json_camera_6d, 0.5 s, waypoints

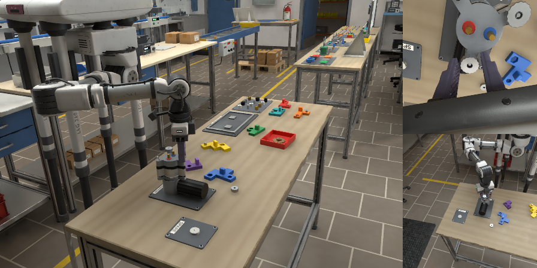R -60 68 1098, 3 92 39, -1 -39 92, 31. Base. Camera 628, -4 -92 -39
{"arm": {"position": [-0.060, 0.068, 1.098], "rotation": [-0.999, 0.037, 0.000, -0.014, -0.390, 0.921], "gripper": 0.031}, "base": [0.000, 0.000, 0.000]}

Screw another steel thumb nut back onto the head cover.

{"arm": {"position": [-0.060, 0.066, 1.098], "rotation": [-0.319, 0.381, -0.868, -0.947, -0.102, 0.303], "gripper": 0.031}, "base": [0.000, 0.000, 0.000]}
